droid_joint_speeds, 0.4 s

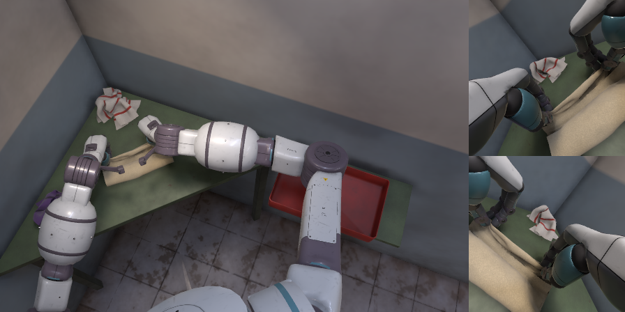R joints 90 38 -77 100 34 -63 56, 816 -75 47, 11 0 -99, 97 20 11, 0, tips 22 52 151, 30 69 154, 6 67 152. L joints 61 23 -33 101 20 -78 26, 813 98 47, 11 0 -99, -98 18 -11, 0, tips 22 -51 152, 30 -69 154, 6 -66 152. Torso joints 453. Base. Camera 111 -87 1286, 40 -16 -90, -38 -92 0

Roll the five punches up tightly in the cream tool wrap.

[-0.01, 0.01, 0.01, 0.02, -0.02, 0.00, 0.02, 1.00, 0.000, 0.000, 0.000, 0.000, 0.000, 0.000, 0.000, 0.000, 0.000, -0.01, 0.00, 0.01, 0.02, 0.00, 0.00, 0.01, 1.00, 0.000, 0.000, 0.000, 0.000, 0.000, 0.000, 0.000, 0.000, 0.000, 0.000, 0.000, 0.000, 0.000]
